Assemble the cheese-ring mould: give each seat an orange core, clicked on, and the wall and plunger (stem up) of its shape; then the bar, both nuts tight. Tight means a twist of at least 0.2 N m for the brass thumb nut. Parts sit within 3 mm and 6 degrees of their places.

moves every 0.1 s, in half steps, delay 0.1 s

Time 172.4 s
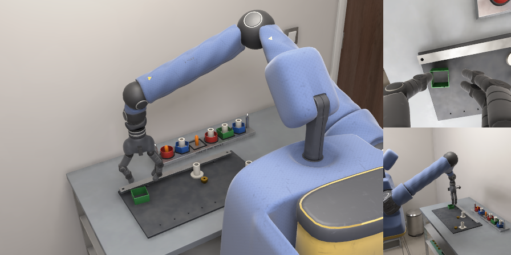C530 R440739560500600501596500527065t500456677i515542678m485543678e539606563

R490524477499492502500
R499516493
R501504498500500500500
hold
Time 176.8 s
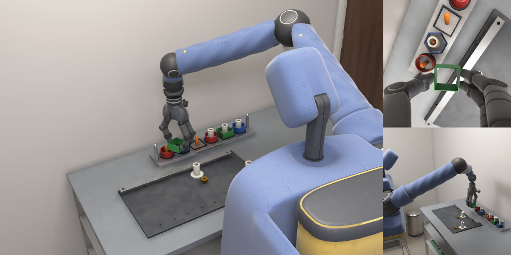C530 R475732614500600500577500436051t500462676i515536678m485536678e576612582

R545494570501536498500
R551496577501538498500e523520513
R552498579500536500500e521518513
R550498574500530500500
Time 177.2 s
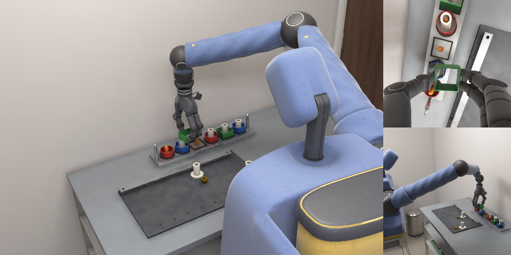C530 R484731629500600500559500420051t500462676i515536678m485536678e581615584

R542502562503524499500
R524512538503514499500
R511520515
R503514503
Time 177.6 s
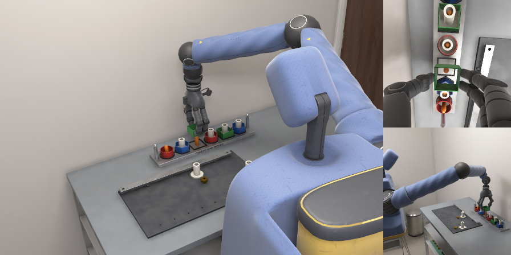C530 R492734640500600500547500412051t500462676i515536678m485536678e584619586

R501504498
hold
hold
hold
